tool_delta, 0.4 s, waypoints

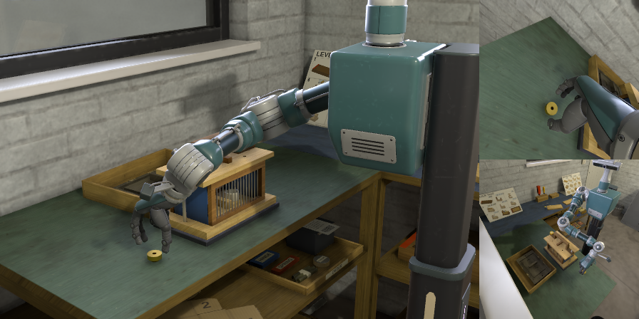R -193 591 1158, 0 100 1, -78 -1 62, 57, tips 15 11 124, 24 83 126, 7 83 125, -10 40 66, -22 39 60. Base. Camera 1486, 0 33 94, 100 1 0

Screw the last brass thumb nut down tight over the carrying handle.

R499498524500500500487t500507500i499494500m500495500r500500499l500500500 B499500500
